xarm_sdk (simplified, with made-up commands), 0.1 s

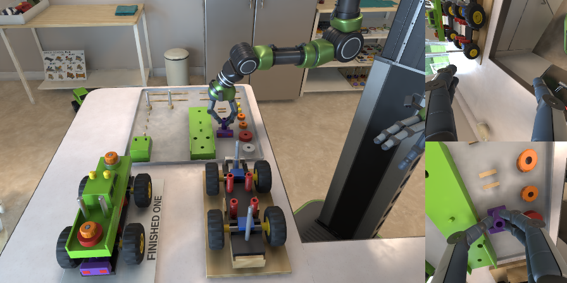R 393 -365 967, -3 4 -100, -70 71 5, 8, tips 0 -11 145, 12 13 146, -12 15 146. L 298 141 1100, 65 -24 -72, -68 25 -69, 126, tips 0 75 145, 12 -74 147, -12 -74 147. Base. Camera 965 287 1567, -49 -61 -63, -78 63 0
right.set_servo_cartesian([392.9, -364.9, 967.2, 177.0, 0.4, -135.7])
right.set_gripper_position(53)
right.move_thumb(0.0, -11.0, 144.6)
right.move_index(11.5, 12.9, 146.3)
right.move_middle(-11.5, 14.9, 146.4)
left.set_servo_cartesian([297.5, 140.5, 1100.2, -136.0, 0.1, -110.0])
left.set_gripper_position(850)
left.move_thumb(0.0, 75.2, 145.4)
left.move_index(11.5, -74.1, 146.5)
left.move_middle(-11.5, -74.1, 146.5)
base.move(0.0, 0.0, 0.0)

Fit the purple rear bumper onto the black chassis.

right.set_servo_cartesian([392.9, -364.7, 967.1, 177.0, 0.4, -135.7])
right.set_gripper_position(0)
right.move_thumb(0.0, 2.0, 138.6)
right.move_index(11.5, 1.4, 141.8)
right.move_middle(-11.5, 2.9, 141.9)
left.set_servo_cartesian([297.5, 140.6, 1100.2, -136.0, 0.1, -110.0])
base.move(0.1, -0.1, 0.0)
